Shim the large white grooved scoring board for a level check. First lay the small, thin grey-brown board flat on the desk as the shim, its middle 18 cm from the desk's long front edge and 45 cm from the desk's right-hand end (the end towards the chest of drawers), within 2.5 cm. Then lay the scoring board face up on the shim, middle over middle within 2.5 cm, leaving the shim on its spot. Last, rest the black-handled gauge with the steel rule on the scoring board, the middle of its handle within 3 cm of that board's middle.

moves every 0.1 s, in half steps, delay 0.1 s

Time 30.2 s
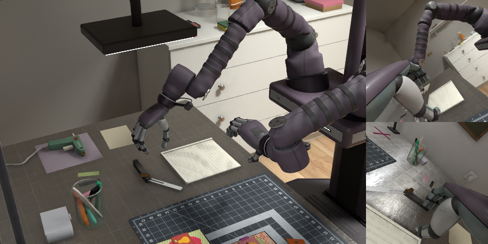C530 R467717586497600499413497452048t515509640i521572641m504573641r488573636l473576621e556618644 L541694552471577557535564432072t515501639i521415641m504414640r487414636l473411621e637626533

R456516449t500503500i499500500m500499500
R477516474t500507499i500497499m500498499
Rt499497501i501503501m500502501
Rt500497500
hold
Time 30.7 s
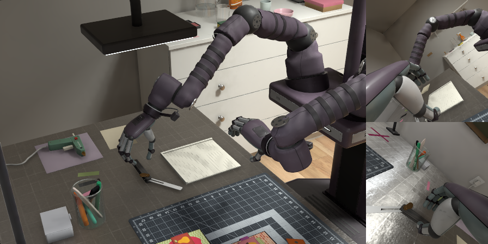C530 R459720577498600499413497451042t515514640i521570640m504571640r488573636l473576621e550627644 L542694552471577557535564432072t515501639i521415641m504414640r487414636l473411621e637626533

hold
hold
R500516502
R500534502
R500546502
R500546502
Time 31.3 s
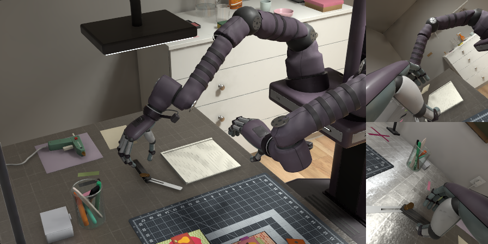C530 R459723577497600499413497450045t515512639i521572641m504572641r488573636l473576621e550630643 L542694552471577557535564432072t515501639i521415641m504414640r487414636l473411621e637626533

R500538502
R502532502
R502520502
hold
hold
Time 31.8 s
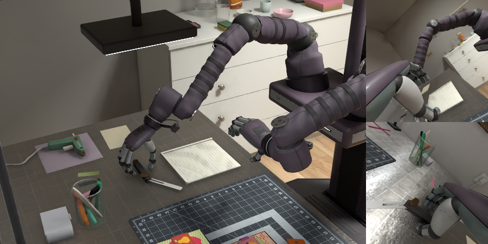C530 R459730577497600499413497451045t515512639i521572641m504572641r488573636l473576621e550633641 L542694552471577557535564432072t515501639i521415641m504414640r487414636l473411621e637626533

Rt500505500i500495500m500494499r500495500l500495500
hold
Rt500505500i500494500m500495500r500495500l500495500
Rt500504500i500494500m500495500r500495500l500495500
Ri500494500m500495500r500495500l500495500
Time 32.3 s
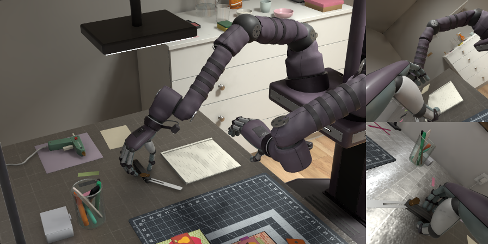C530 R459730577497600499413497451034t515517639i521565641m504566640r488567636l473570621e550633641 L542694552471577557535564432072t515501639i521415641m504414640r487414636l473411621e637626533

Rt500504500i500494500m500495500r500495500l500495500
Rt500504500i500494500m500495500r500495500l500495500
Rt500504500i500494500m500495500r500495500l500495500
Rt500504500i500494500m500495500r500495500l500495500
Rt500504500i500494500m500495500r500495500l500494500
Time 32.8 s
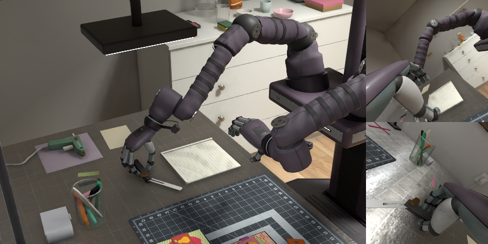C530 R459730577497600499413497451019t515523640i521556641m504557640r488558636l473561621e550633641 L542694552471577557535564432072t515501639i521415641m504414640r487414636l473411621e637626533

Rt500499500i499499499m500495500r500495500l500494500
Rm500495500r500495500l500494500
Rt500506499i499495498m500500499r500493500l500494500
Rt500514498i500492498m500500499
Rt501519496i500490497m500499498r500498499
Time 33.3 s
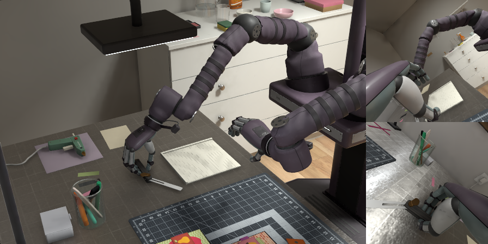C530 R459730577497600499413497451016t515522640i521553641m504553640r487550637l473551621e550633641 L542694552471577557535564432072t515501639i521415641m504414640r487414636l473411621e637626533

Rt501519495m500497498r501496498
R500498502i499490496
R500486502t501517496m500497499r501496498
R500470502i498489496
R500458502t500517496
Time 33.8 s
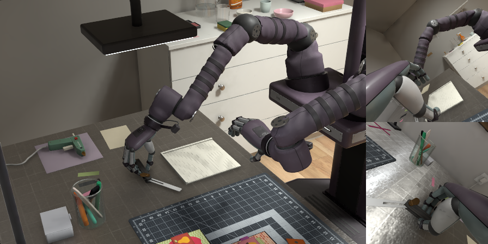C530 R459729577497600499413497451014t516524640i521554641m504553640r488550636l473550621e550633641 L542694552471577557535564432072t515501639i521415641m504414640r487414636l473411621e637626533

R502456502r500498499
R502466502
hold
hold
hold
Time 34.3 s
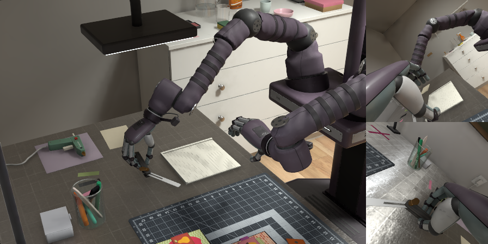C530 R459723576497600499413497451014t516524640i521554641m504553640r487550636l473550621e550630643 L542694552471577557535564432072t515501639i521415641m504414640r487414636l473411621e637626533

hold
hold
hold
R499496506
hold
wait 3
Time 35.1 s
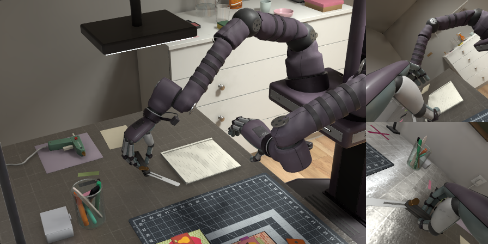C530 R459723577497600499413497451014t516524640i521554641m504553640r487550636l473550621e550629643 L542694552471577557535564432072t515501639i521415641m504414640r487414636l473411621e637626533

R514484508
R531472513
R562472520t499517496i499488495m500498500
R590484527
R614496537
R625498543
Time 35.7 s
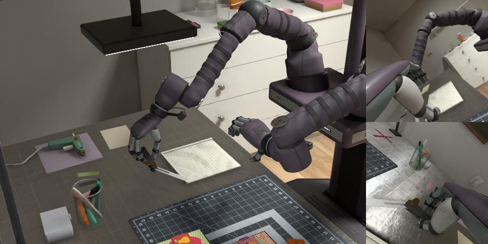C530 R469720580497600498413497450014t515524640i520554641m504553640r487550636l473550621e561618640 L542694552471577557535564432072t515501639i521415641m504414640r487414636l473411621e637626533

R632500546
R634500546500502500500
R630500544
R621502542
R600510535
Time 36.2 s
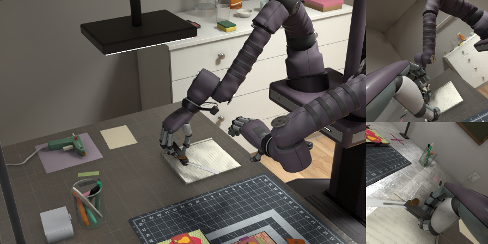C530 R495720588497600498413496451014t515524640i520553641m504553641r487550636l473550621e587608633 L542694552471577557535564432072t515501639i521415641m504414640r487414636l473411621e637626533

R576522527
R546530516
R524534510
R509532505
R505526503
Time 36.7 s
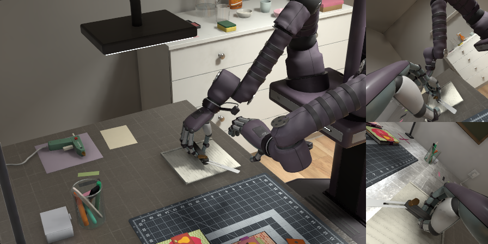C530 R507725592497600498413496451014t515524640i520553641m504553641r487550636l473550621e595610629 L542694552471577557535564432072t515501639i521415641m504414640r487414636l473411621e637626533

hold
hold
hold
R500500502
hold
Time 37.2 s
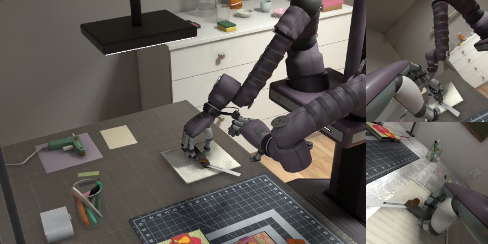C530 R507728592497600498413496451014t515524640i520553641m504553641r487550636l473550621e595611628 L542694552471577557535564432072t515501639i521415641m504414640r487414636l473411621e637626533

hold
hold
Rt499513497i500490496m500498499r500498499
Rt500504499i500497499m500499500r500499500
Rt500499500i500501500m500501500r500501500l500501500
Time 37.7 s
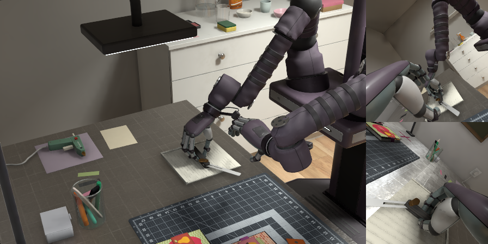C530 R507728592497600498413497451015t515523640i521553641m504553641r487551636l473550621e595612628 L542694552471577557535564432072t515501639i521415641m504414640r487414636l473411621e637626533

Rt500497500i499503500m500504500r500503500l500504500
Rt500496500i499505500m500506500r500504499l500506500
Rt500490499i500515499m500513500r501511499l500519500
Rt500494500i500512499
Rt500499500i501506500r500511500
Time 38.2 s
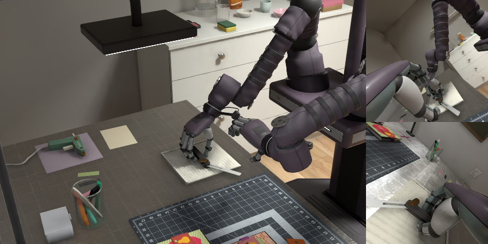C530 R507728592497600498413497451038t515514639i520567641m504566641r488561635l473568621e595612628 L542694552471577557535564432072t515501639i521415641m504414640r487414636l473411621e637626533

R500494502t500497500i501506500m500508500r500512501l500509500
R500478502t500485500i500517500m500516500r500520501l500517500
R501454504t500484500m500517500r500517500l500514500
R501422508r500511499l500510499
R499398518
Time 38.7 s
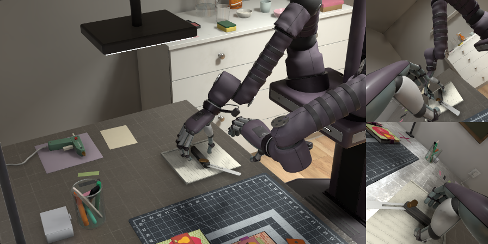C530 R507722592497600498413496451071t515499640i521585641m504585641r488585636l473587621e595607631 L542694552471577557535564432072t515501639i521415641m504414640r487414636l473411621e637626533

R496392547r500501500
R490402581
R487418610
R485430624
R486436630
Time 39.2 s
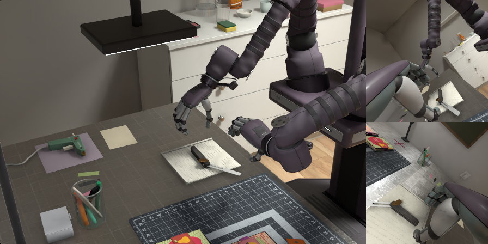C530 R505704607497600498413496451072t515498640i521585641m504586641r488586636l473589620e595591650 L542694552471577557535564432072t515501639i521415641m504414640r487414636l473411621e637626533

R485440633
R486444626
R486450616
R490458595
R493468574
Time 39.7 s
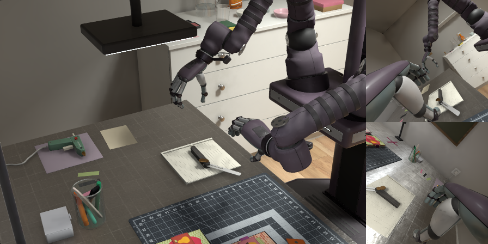C530 R502693631497600498413496451072t515498640i521585641m504586641r488586636l473589620e592581673 L542694552471577557535564432072t515501639i521415641m504414640r487414636l473411621e637626533

R498480545
R498490525
hold
hold
hold
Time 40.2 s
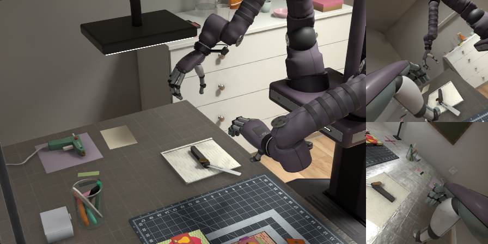C530 R501690637497600498413497451072t515498640i521585641m504586641r488586636l473589620e592579679 L542694552471577557535564432072t515501639i521415641m504414640r487414636l473411621e637626533

hold
hold
hold
hold
hold
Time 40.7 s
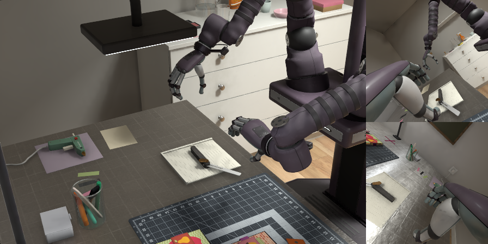C530 R501690637497600498413497451072t515498640i521585641m504586641r488586636l473589620e592579679 L542694552471577557535564432072t515501639i521415641m504414640r487414636l473411621e637626533

hold
hold
hold
hold
hold
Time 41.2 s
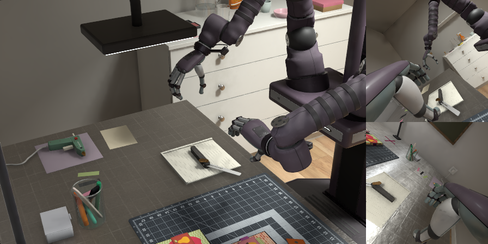C530 R501690637497600498413497451072t515498640i521585641m504586641r488586636l473589620e592579679 L542694552471577557535564432072t515501639i521415641m504414640r487414636l473411621e637626533

done
